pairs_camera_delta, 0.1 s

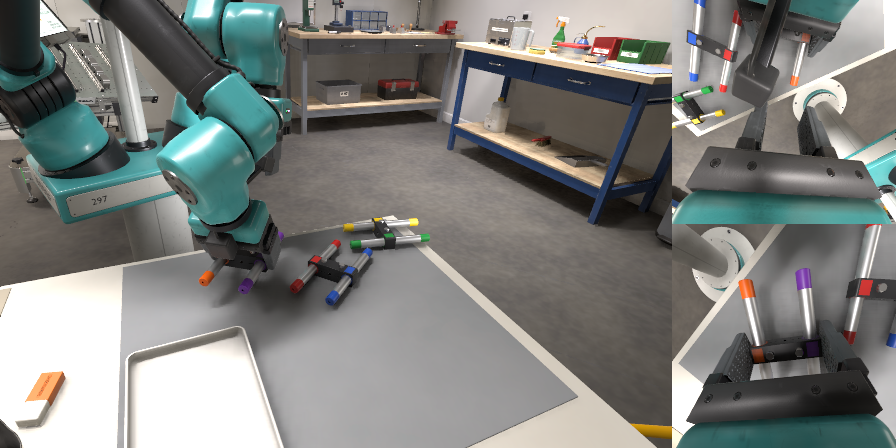R -139 41 619, 6 57 82, 98 14 -17, 80. L -126 -94 646, -7 95 30, -98 -13 16, 40. Camera 398, 4 -87 -49

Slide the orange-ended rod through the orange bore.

R: position x=+1 y=+17 z=+17 rotation rx=+0.1 ry=+0.0 rz=-0.1 grip=-10 | L: position x=+1 y=-2 z=+0 rotation rx=+0.1 ry=+0.0 rz=+0.0
